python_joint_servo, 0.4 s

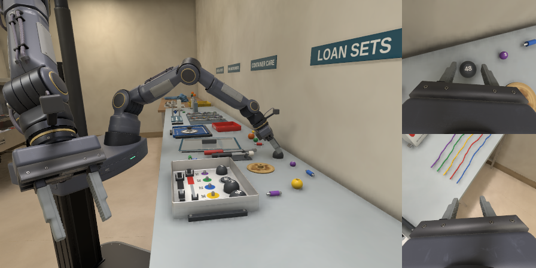R joints -10 26 -47 101 35 14 139, 533 -468 172, 57 -23 -79, -38 -93 0, 51. L joints -2 66 -46 61 56 26 136, 723 400 43, 58 11 -81, 18 -98 0, 59. Torso joints 526. Base. Camera 807 -670 366, -39 89 -24, 92 39 -3
right.servo_j([-0.169, 0.451, -0.824, 1.762, 0.609, 0.246, 2.428])
right.gripper.move(0.051)
left.servo_j([-0.042, 1.145, -0.807, 1.065, 0.973, 0.458, 2.367])
left.gripper.move(0.059)
torso.move(0.526)
base.move(0.000, 0.000, 0.000)

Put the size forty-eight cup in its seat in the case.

left.servo_j([-0.005, 1.183, -0.764, 1.048, 0.994, 0.416, 2.332])
left.gripper.move(0.068)
